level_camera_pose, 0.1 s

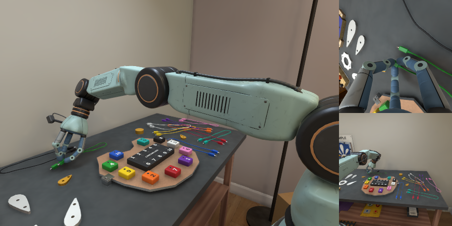R -355 342 608, -24 86 -45, 39 51 76, 8, tips 0 -10 145, 11 5 145, -12 5 145. Base. Camera 1143, 1 27 96, 100 -3 0
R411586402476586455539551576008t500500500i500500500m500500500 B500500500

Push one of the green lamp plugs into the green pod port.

R411581402476586455539551576000t500503499i490496495m510497496
